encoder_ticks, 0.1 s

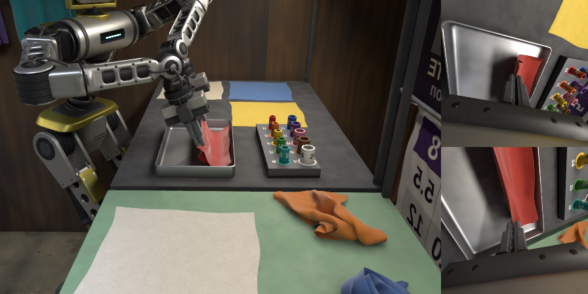R joints 83 51 -83 101 78 -74 -65, 521 -201 71, 32 15 -93, 84 41 36, 2. L joints 116 -5 -119 91 -82 69 26, 443 -39 70, 32 15 -93, 84 41 36, 2. Torso joints 369. Base. Camera 975 -1066 507, -38 83 -42, 91 42 1
2998,2625,1108,3197,2930,1204,1309,2,3373,1994,689,3087,1114,2833,2347,2,369,0,0,2048

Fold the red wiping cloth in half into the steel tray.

2979,2654,1105,3235,2910,1228,1321,3,3370,1973,682,3105,1097,2825,2390,3,369,0,0,2048
